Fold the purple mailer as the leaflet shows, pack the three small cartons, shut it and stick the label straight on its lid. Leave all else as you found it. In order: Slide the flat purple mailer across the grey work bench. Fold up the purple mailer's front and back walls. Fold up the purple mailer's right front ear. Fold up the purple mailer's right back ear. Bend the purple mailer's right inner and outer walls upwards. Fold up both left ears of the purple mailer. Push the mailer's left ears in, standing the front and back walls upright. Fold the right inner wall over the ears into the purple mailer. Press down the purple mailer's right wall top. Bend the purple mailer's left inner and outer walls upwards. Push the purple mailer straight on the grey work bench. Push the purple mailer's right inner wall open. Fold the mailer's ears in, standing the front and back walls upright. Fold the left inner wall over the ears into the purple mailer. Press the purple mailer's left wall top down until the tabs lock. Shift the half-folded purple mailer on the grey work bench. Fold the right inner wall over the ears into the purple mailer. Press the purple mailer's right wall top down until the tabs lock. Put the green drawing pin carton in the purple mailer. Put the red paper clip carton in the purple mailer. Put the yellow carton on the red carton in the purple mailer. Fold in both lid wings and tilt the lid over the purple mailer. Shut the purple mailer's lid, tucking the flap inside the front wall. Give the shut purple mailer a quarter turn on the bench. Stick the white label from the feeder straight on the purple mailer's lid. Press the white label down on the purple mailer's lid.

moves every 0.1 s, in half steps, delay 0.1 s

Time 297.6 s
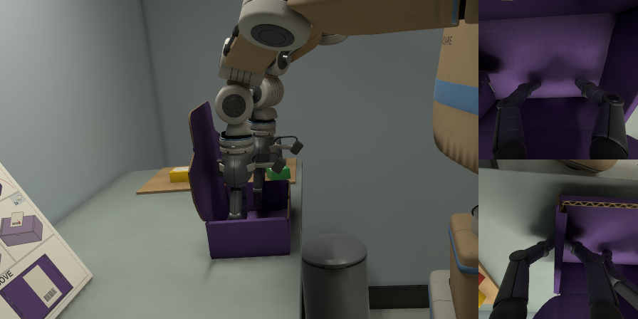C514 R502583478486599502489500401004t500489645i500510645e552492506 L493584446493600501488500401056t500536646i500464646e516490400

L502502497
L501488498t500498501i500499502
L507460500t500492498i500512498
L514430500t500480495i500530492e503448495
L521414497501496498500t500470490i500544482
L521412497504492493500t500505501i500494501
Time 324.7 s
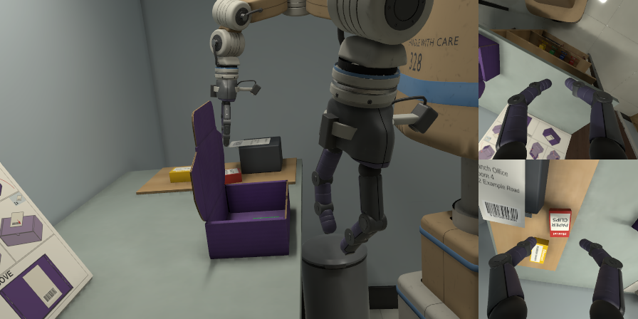C514 R486557537486599499508500400071t500456646i500543647e543473559 L523552362484597519533524409022t500519646i500481646e567477307

R503496499
hold
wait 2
R502496497
R501496496
hold
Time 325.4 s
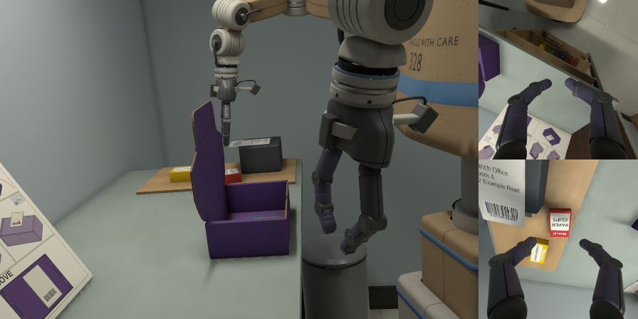C514 R486557537486599499508500400071t500456646i500543647e543473559 L523552362484597519533524409022t500519646i500481646e567477307

hold
hold
R495536497500498500500t500503500i500496500
R488574492500496500500t500507499i500490499e472546491
R487594494t500503500i500496500e469564492
R491588496t500499500i500502500
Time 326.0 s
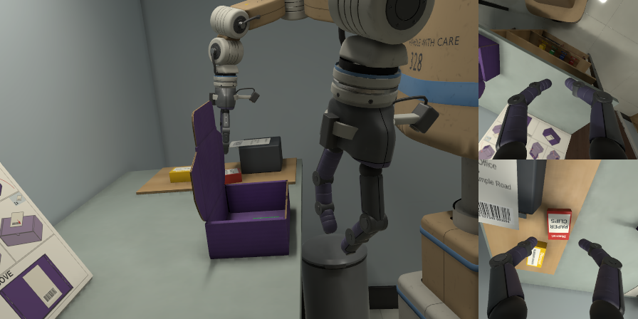C514 R484567536487599499509500400062t500460646i500538646e539480557 L523552362484597519533524409022t500519646i500481646e567477307

R497568498
R501550498501498503500e491536499
R503524499
Rt500499500
hold
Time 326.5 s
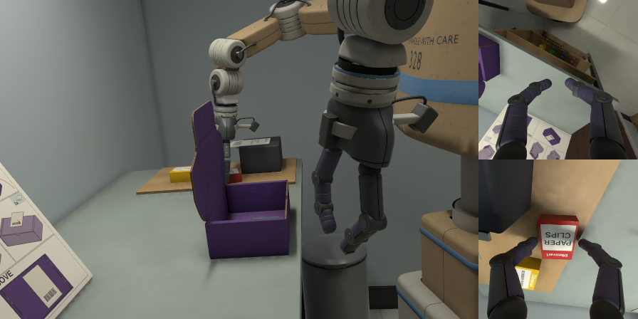C514 R483580536486599499510500401067t500458646i500542647e537488557 L523552362484597519533524409022t500519646i500481646e567476307

R501498498t500505500i500495500
hold
Ri500495500
Rt500505500i500495500
Rt500505500i500495500
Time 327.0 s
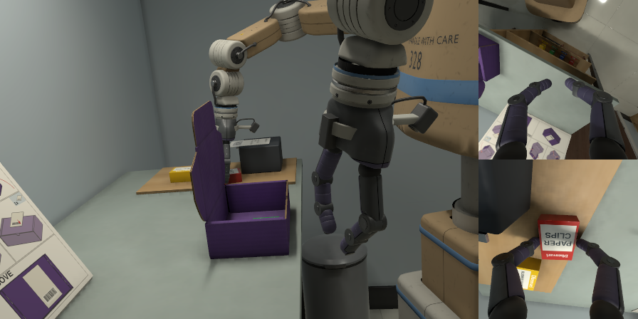C514 R483581536486599499510500401059t500462646i500537647e537488557 L523553362484597519533524409022t500519646i500481646e567476307

Rt500505500i500495500
Rt500505500i500495500
Rt500502499
Rt500506499i500490498
Rt500510498i500485497
R503494499i500485496
R503484499t500511498i500484497
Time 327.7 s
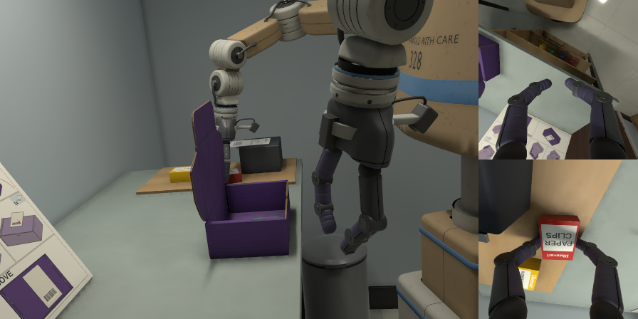C514 R483581536486599499510500401050t500466646i500533647e537488557 L523552362484597519533524409022t500519646i500481646e567476307

R504468498t500511498
R508444495
R511426490
R511426490
R508436491
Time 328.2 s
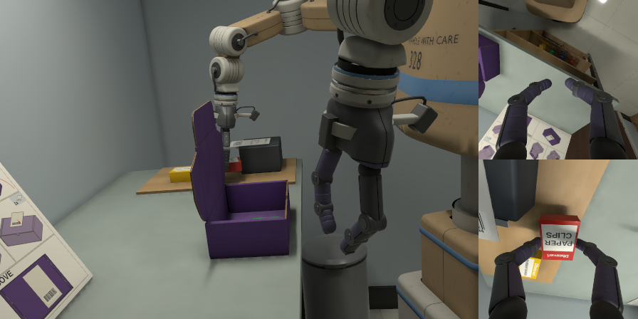C514 R484571535486599499510500401049t500467646i500533647e539484558 L523552362484597519533524409022t500519646i500481646e567476307

R507454493
R506466494
R505478496
R504488498
hold
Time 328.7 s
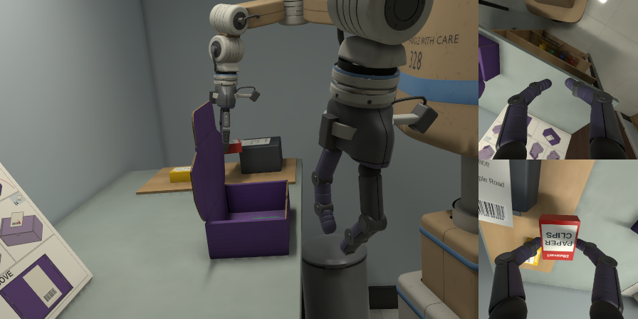C514 R485560533486599499510500401049t500467646i500533647e541479559 L523553362484597519533524409022t500519646i500481646e567476307

R503496499
R503496499
hold
R505496492
R523498458500504500500e494492491
R541498419500506500500e485480479
R551498400500508500500e477476469
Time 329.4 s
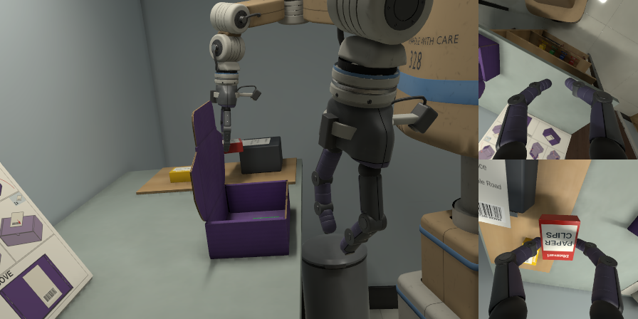C514 R487560530486599499509500400049t500467646i500533647e540478558 L523552362484597519533524409022t500519646i500481646e567476307

R553498394500508500500e469480460
R551500392498508499500e461486450
R547500392498508499500e455484437
R537500388498508499500e453472419
R527500386498508499500e452472405
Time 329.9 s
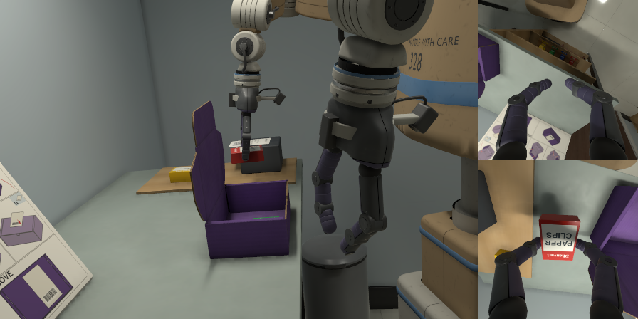C514 R499560503486599501502501400049t500467646i500533647e532473547 L523552362484597519533524409022t500519646i500481646e567477307

R514500383498510499500e453484393
R503502385498510499500e458498392
R495504387498508499500e467504390
R488508390497508501500e475510388
R480526410499508502500
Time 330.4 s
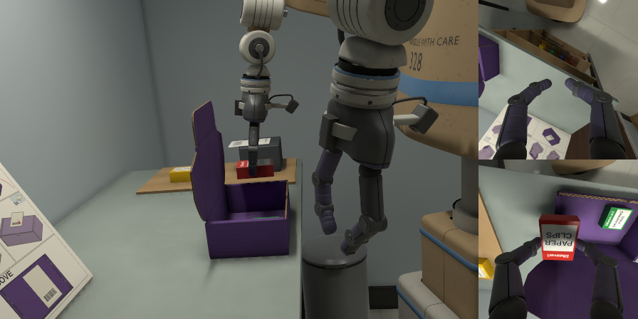C514 R501562471487599502493501400049t500467646i500533647e520470514 L523553362484597519533524409022t500519646i500481646e567476307

R474546438499506502500
R473566473
R474574495
R484564506
R494546506
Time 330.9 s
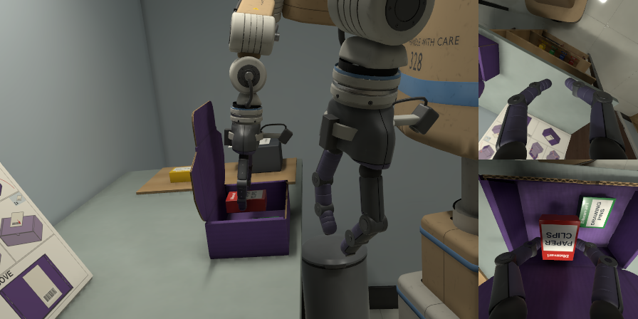C514 R495574459487599502489501401049t500467646i500533647e517479503 L523553362484597520533524409022t500519646i500481646e567476308

R501526506
R502512504
hold
hold
hold
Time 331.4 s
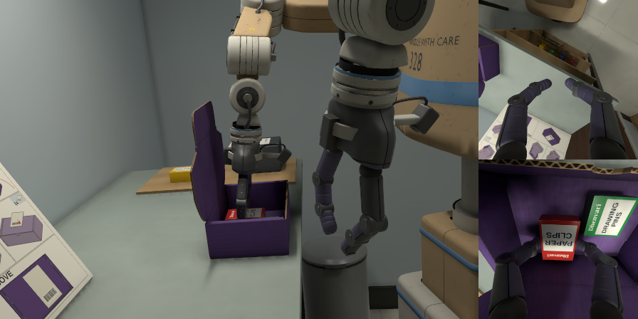C514 R494582459486599502489500401049t500467646i500533647e516484503 L523553362484597520533524409022t500519646i500481646e567476307

hold
hold
R502498504
R503498507
hold
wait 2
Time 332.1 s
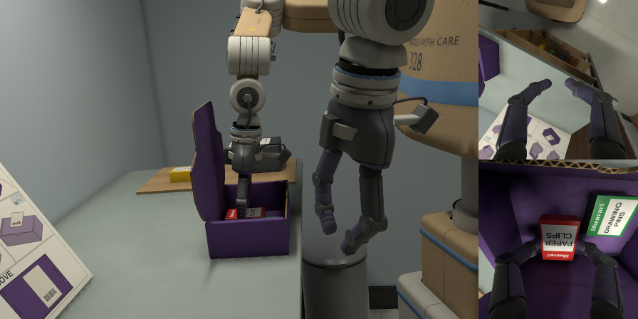C514 R494582460486599502489500401049t500467646i500533647e516484503 L523553362484597520533524409022t500519646i500481646e567476307

Rt500508499i500488498
Rt500503500i500496500
Rt500499500i500501500
Rt500497500i500503500
Rt500495500i500505500
Rt500494500i500505500
Rt500496500i500503500
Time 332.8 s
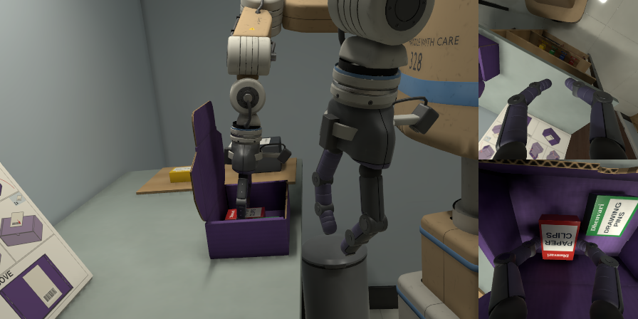C514 R494582460486599502489500401056t500464646i500536647e516484503 L523553362484597520533524409022t500519646i500481646e567476307

hold
hold
hold
R502462501
R503426502
R517406504
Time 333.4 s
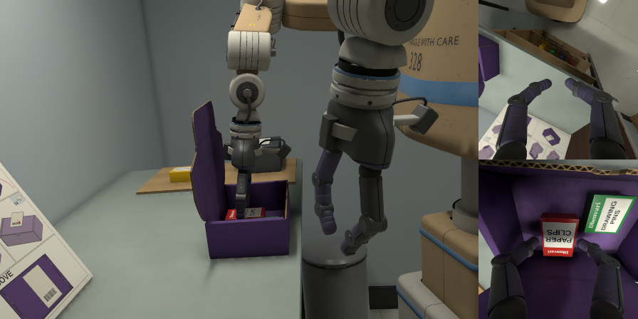C514 R494577460486599502489500401062t500460646i500539647e517483504 L523553362484597520533524409022t500519646i500481646e567477307

R533412515t500498500i500503500e515442524
R533430548501502503500e518446553
R525456583501502506500e520464580
R516474604501502506500e523478596
R512482610501502506500
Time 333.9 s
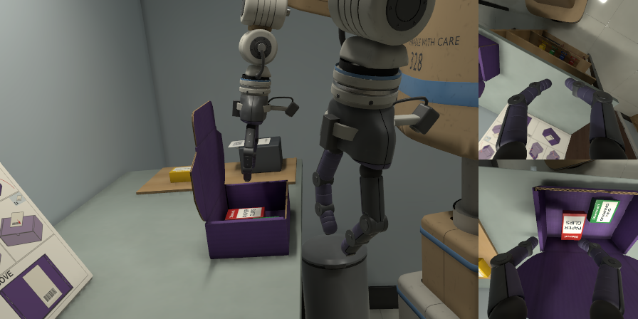C514 R500560471482598502489500401066t500458646i500541647e521469515 L523553362484597520533524409022t500519646i500481646e567477307

R503486612502502508500
R496488609502502508500
R483488603503502507500
R471490603503502507500
R458492601503502509500e543514569
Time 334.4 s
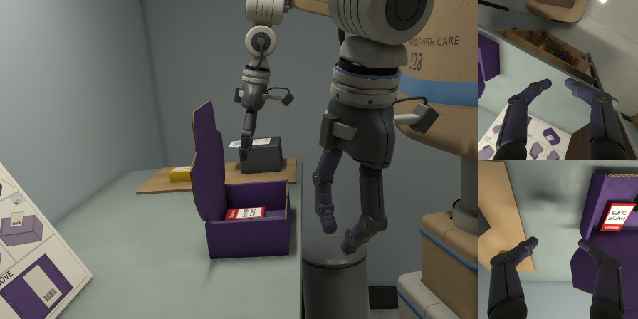C514 R498557499476597503487499401067t500458646i500542647e530469541 L523553362484597520533524409022t500519646i500481646e567477307

R452496595503502509500e537514553
R444494593503502509500
R440496588501504510500
R436496587501504510500
R438496584503502509500
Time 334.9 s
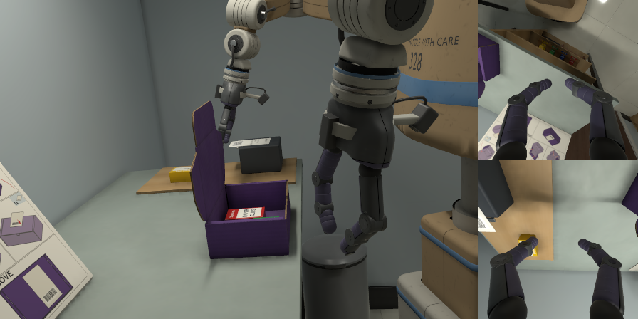C514 R484557524469595504485499401067t500458646i500542647e540474557 L523552362484597520533524409022t500519646i500481646e567477307

R435496584503502509500
R438496584502502511500
R445496574
R455496559502502508500
R468494539
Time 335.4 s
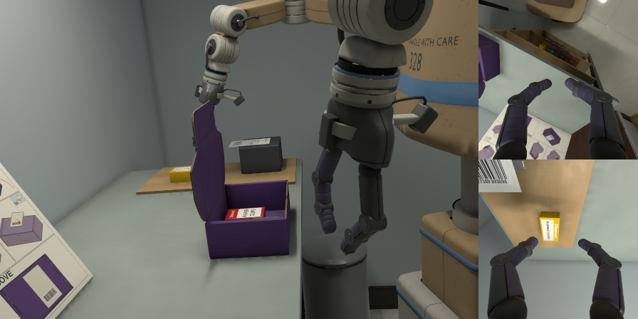C514 R468556545463593505484499401067t500458646i500542647e543478560 L523552362484597519533524409022t500519646i500481646e567477307

R478494526501500506500
R487496516502500504500
R495498508
hold
hold
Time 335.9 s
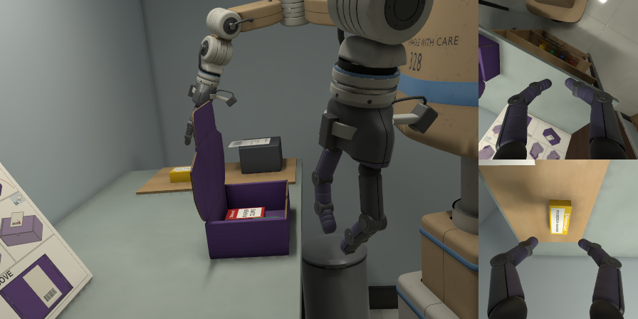C514 R463556550460592506484500401067t500458646i500542647e542479560 L523552362484597519533524409022t500519646i500481646e567477307

hold
hold
hold
R503494495
hold
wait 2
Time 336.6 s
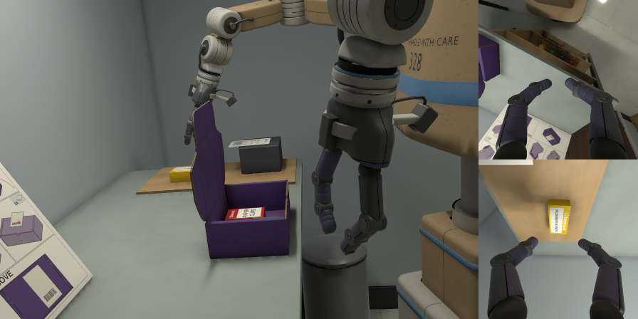C514 R463556550460592507484500401067t500458646i500542647e542479560 L523552362484597519533524409022t500519646i500481646e567477307

R487534498
R474570500499502502500
R474590500e463554476
R478586500e470558480
R490568501e478544486
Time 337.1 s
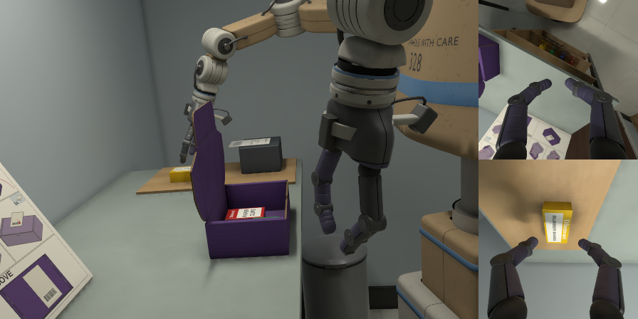C514 R458570550461592507483500402067t500458646i500542647e537485556 L523553362484597519533524409022t500519646i500481646e567477307

R497548501
R503526499
R503506499
hold
Rt500505500i500495500
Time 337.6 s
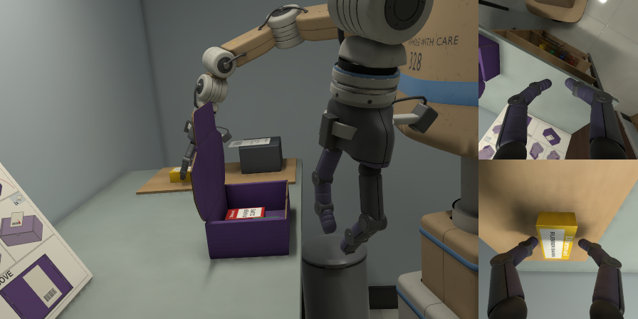C514 R457579550460591506483499402067t500458646i500542647e535492554 L523552362484597519533524409022t500519646i500481646e567476307

hold
Rt500505500
Rt500505500i500495500
Rt500505500i500495500
Rt500505500i500495500
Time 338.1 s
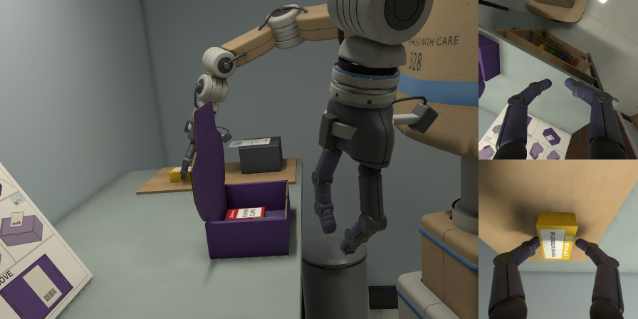C514 R457580550460591506483499402055t500465646i500536647e535492555 L523552362484597519533524409022t500519646i500481646e567476307

Rt500506500i500495500
Rt500506500i500494500
Rt500501499i500498499
Rt500504498i500492498
Rt500508498i500487497
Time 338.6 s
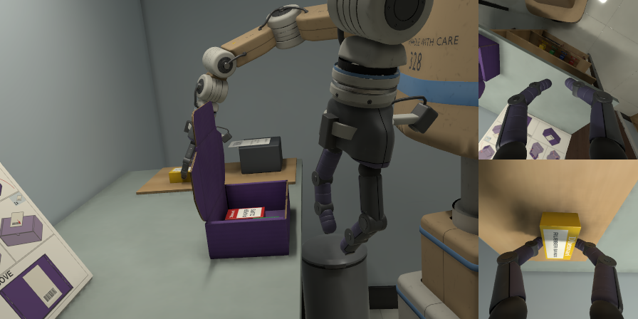C514 R457580550460591506483499402047t500469646i500533647e535492555 L523552362484597519533524409022t500519646i500481646e567476307

Rt500511497i500484496
R503494499
R504484498t500511498
R504468498
R511446498
R518428498
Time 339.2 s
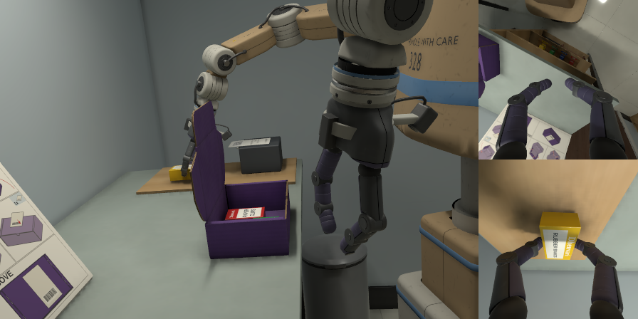C514 R457577550460591506483499402044t500470646i500531646e535491555 L523552362484597519533524409022t500519646i500481646e567476307

R519428496
R517440497
R514454497
R511468498
R507480497
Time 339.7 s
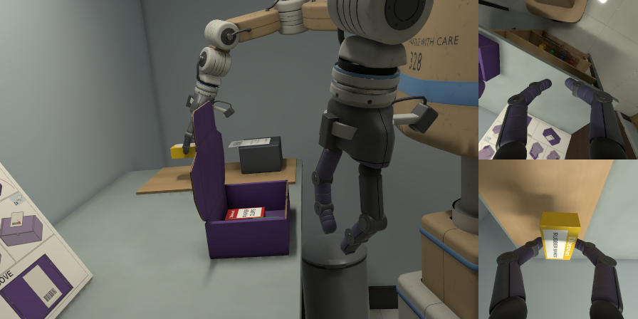C514 R461562549459591506483499402044t500470646i500531646e540484559 L523552362484597519533524409022t500519646i500481646e567476307

R504488498
R503492499
hold
hold
hold
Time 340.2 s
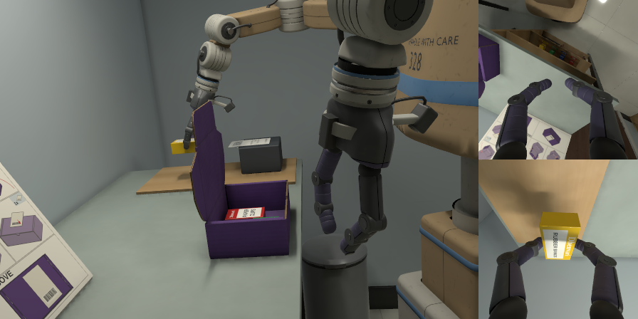C514 R461560549460591506483499402044t500470646i500531646e541483559 L523552362484597519533524409022t500519646i500481646e567476307

R533496464
R564496432e517494514
R578496417e515488510
R579498415500498500500e503490499
R579500415
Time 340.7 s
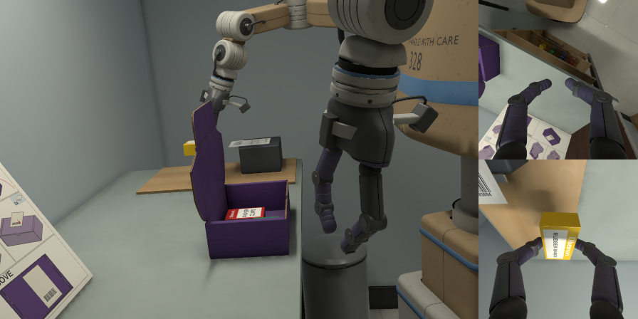C514 R473559536459591507483500402044t500470646i500531646e544482562 L523552362484597519533524409022t500519646i500481646e567476307

R576498416
R576498416499498497500
R577498412e462472459
R572500411e453460443
R566498407498498499500e446448417
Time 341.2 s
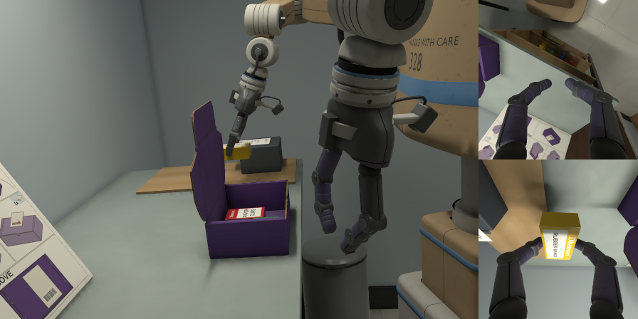C514 R492560514459591506484500401044t500470646i500531646e540479557 L523552362484597519533524409022t500519646i500481646e567477307

R556498403e442448398
R545498398499498497500e444454377
R531498391e453454364
R516500388500498500500e463466366
R503498390500498500500e474486378
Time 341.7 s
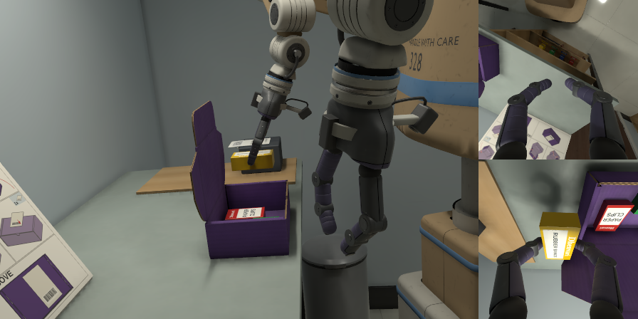C514 R503560488459591506485500401044t500470646i500531646e526466530 L523553362484597519533524409022t500519646i500481646e567477308

R494500391498496499500e483502394
R488504394
R486512405
R485534435
R484554466499498502500
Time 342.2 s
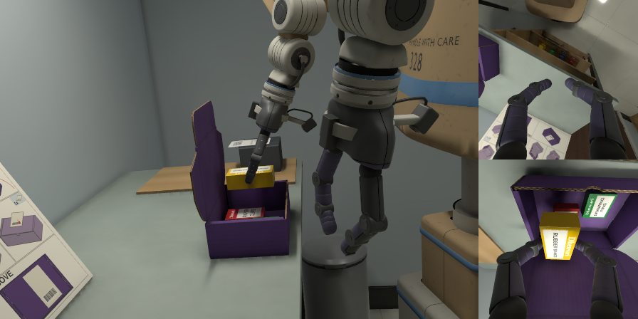C514 R500562461460591505487500401044t500470646i500531646e522466501 L523553362484597520533524409022t500519646i500481646e567476308

R489556491
R497544501
R502526504
R501512503
hold
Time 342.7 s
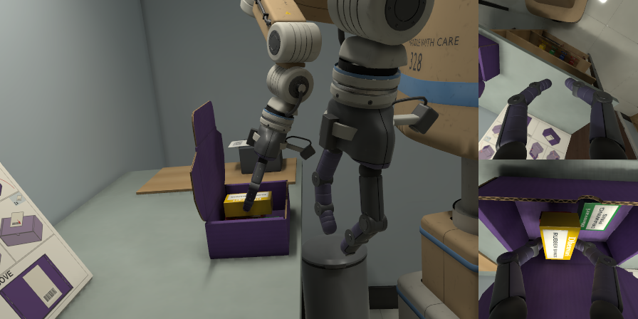C514 R499574458459591505488500401044t500470646i500531646e519476495 L523553362484597520533524409022t500519646i500481646e567476307

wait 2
R503498502
hold
Rt500505499i500492499
Rt500499500i500499500
Rt500498500i500502500
Rt500496500i500504500
Rt500494500i500506500
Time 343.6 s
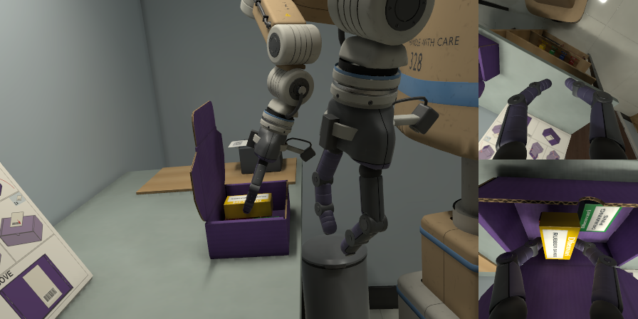C514 R498574458459591505488500401048t500468646i500533647e519476495 L523553362484597520533524409022t500519646i500481646e567477307

hold
Rt500497500i500502500
hold
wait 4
R501498506
hold
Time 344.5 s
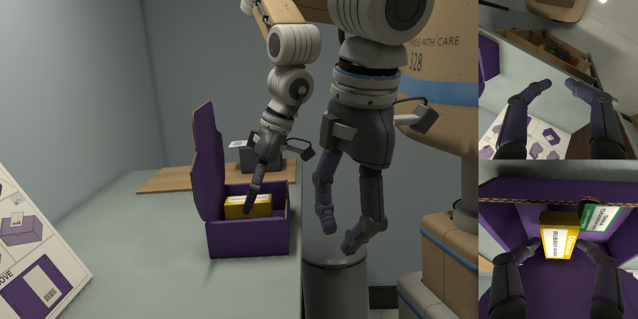C514 R498574459459591505488500401058t500463646i500537647e519476495 L523553362484597520533524409022t500519646i500481646e567477307

R502498504
R503498502
hold
R503494502 L499496502499502502500
R505466503e507472504 L481494497498518506500
R507432504501498498500t500505500i500495500e515446514 L461490491496538514500
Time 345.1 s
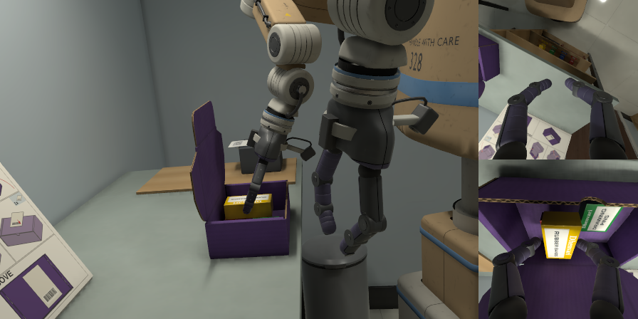C514 R499574459459591505488500401058t500463646i500537647e519476495 L522552362484597520531524408022t500519646i500481646e567477308

R513424516501488498500t500512500i500488500e516442537 L448488488494550517500
R521436530501474498500t500512500i500488500e513452564 L445486486492554519500
R522456547498460499500t500513500i500488500e512470591 L444486487495552518500
R519470555498452499500t500504499i500495499 L444486487494552520500
R517478559498448499500t500514495i500480493 L444488487494552520500
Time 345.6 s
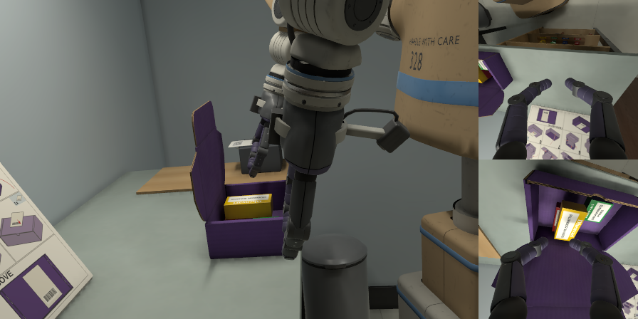C514 R502558466460591496509499400031t500477646i500524647e522464508 L508550358479595524485521403022t500519646i500481646e565476309

R514480559499450497500t500503499i500496499 L445488486492552519500
R510480561499448497500t500514495i500481493 L443486484494552520500
R503482562500448500500t500496503i500505504 L445486486494552520500
R493482562500448500500t500505499i500491498 L445488486494552520500
R486482562498448499500t500493503i500509504 L448488485492550519500
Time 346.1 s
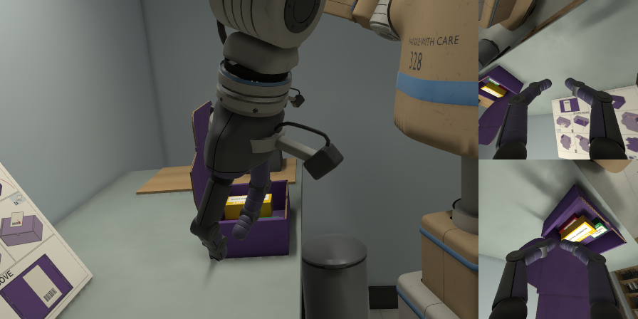C514 R504554480467592478553499415009t500486644i500512644e531467542 L493547354477592530440510421022t500519646i500481646e561475313

R476480563498448499500 L466490490496534514500
R467480565500446500500 L488494497
R463480564500446500500e531512530
R461480563500448500500e516502513 L503498499
R464482555500454500500e499494497
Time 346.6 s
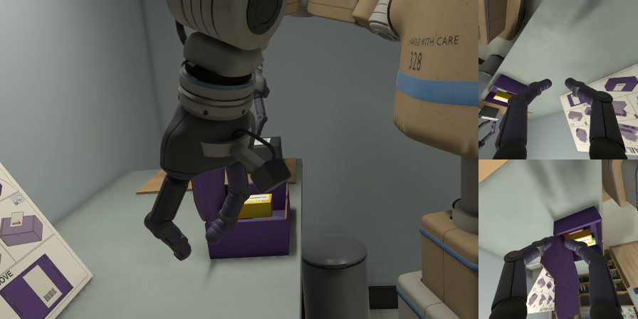C514 R497549497482591464585497448020t500481646i500518646e545475561 L487546352476591533425504434022t500519646i500481646e557475316

R470486545500462500500
R479488532502472501500
R487490520502480501500
R492494512502488501500
R497496508
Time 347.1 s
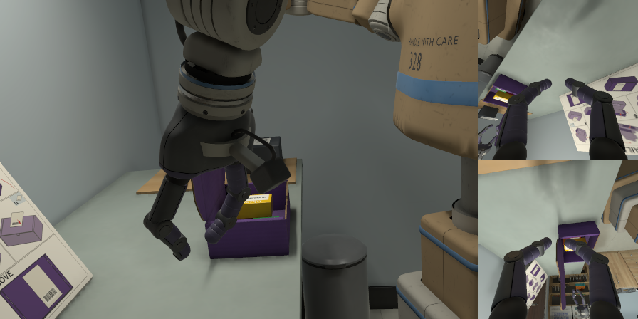C514 R490547506492591460596496473021t500481646i500518646e545473560 L487546352476591532425503434022t500519646i500481646e557475316

hold
hold
hold
R503498499500498500500
hold
L503498499
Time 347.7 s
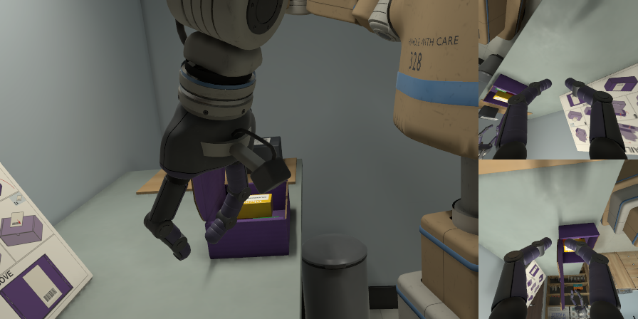C514 R490547506493591460597496475021t500481646i500518646e544473560 L487546352476591532425504434022t500519646i500481646e557475316

L504498498
hold
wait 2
B499500497
B497500486
B493501469
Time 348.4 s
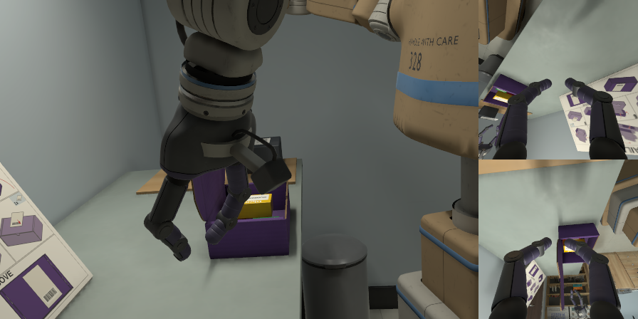C514 R490547507493591460597496475021t500481646i500518646e545473560 L486546352476591533425504434022t500519646i500481646e557475316

B489502453
R504496501 B486503440
B484503432
B484503431
B485503436
